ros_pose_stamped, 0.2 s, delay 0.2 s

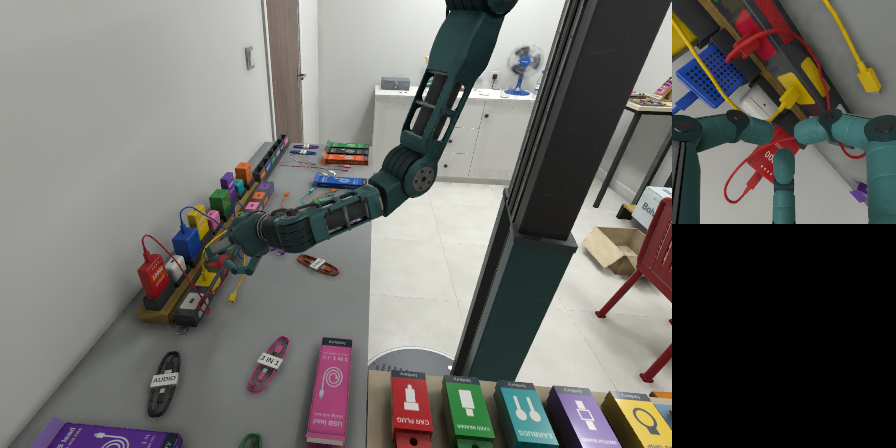R 535 242 96, 75 17 -65, -43 86 -28, 20, tips 0 -18 136, 16 9 137, -15 9 136. Base. Camera 106 762 580, 24 -81 -53, -96 -30 1
pose: {position: {x: 0.5352, y: 0.2424, z: 0.0958}, orientation: {x: -0.265, y: 0.868, z: -0.033, w: 0.419}}
gripper: {position: 0.0198}
thumb: {thumb_x: 0.0000, thumb_y: -0.0182, thumb_z: 0.1364}
index: {index_x: 0.0160, index_y: 0.0092, index_z: 0.1367}
middle: {middle_x: -0.0155, middle_y: 0.0089, middle_z: 0.1365}
base: {forward: 0.0000, left: 0.0000, turn_left: 0.000}

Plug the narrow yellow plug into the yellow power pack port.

pose: {position: {x: 0.5332, y: 0.2411, z: 0.0891}, orientation: {x: -0.004, y: 0.878, z: 0.127, w: 0.460}}
gripper: {position: 0.0196}
thumb: {thumb_x: 0.0000, thumb_y: -0.0181, thumb_z: 0.1364}
index: {index_x: 0.0162, index_y: 0.0092, index_z: 0.1366}
middle: {middle_x: -0.0151, middle_y: 0.0085, middle_z: 0.1364}
base: {forward: 0.0001, left: 0.0000, turn_left: 0.000}
